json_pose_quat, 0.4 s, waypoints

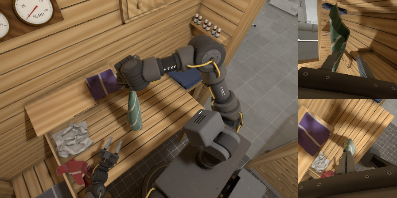R 494 -58 530, 20 -22 -96, -76 -65 -1, 2. L 465 132 194, 39 -92 11, 92 39 0, 56. Base. Camera 110 244 1189, 36 -40 -85, -72 -70 2
{"right": {"position": [0.494, -0.058, 0.530], "rotation": [0.059, 0.897, -0.416, 0.138], "gripper": 0.002}, "left": {"position": [0.465, 0.132, 0.194], "rotation": [0.620, 0.369, 0.556, -0.412], "gripper": 0.056}, "base": [0.000, 0.000, 0.000]}

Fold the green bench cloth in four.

{"right": {"position": [0.496, -0.073, 0.526], "rotation": [0.077, 0.820, -0.555, 0.117]}, "left": {"position": [0.455, 0.106, 0.184], "rotation": [0.640, 0.346, 0.564, -0.391], "gripper": 0.050}}
